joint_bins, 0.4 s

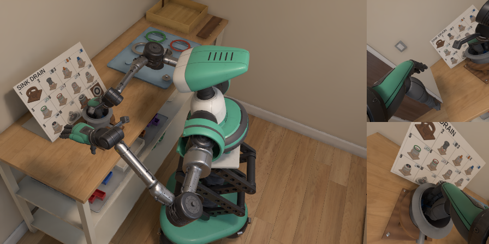R joints 119 6 -95 86 66 -99 107, 571 56 109, 4 0 -100, 86 -50 4, 4, tips 13 34 124, 21 52 124, 4 55 126, -13 61 122, -28 51 110. L joints 115 91 -67 116 99 -61 6, 517 328 270, 32 -13 -94, -87 35 -34, 96, tips 15 12 123, 21 -106 124, 4 -106 125, -13 -107 122, -28 -104 102. Torso joints 138. Base. Camera 117 1066 1235, 4 -69 -72, -98 -15 10

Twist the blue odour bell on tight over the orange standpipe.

138 139 133 139 134 142 100 75 131 122 128 128 144 129 128 137 127 128 136 127 128 140 128 128 128 128 128 128 128 128 255 128 128 128 128 128 128 128 128 128 128 128 128 128 128 128 128 128 128 128
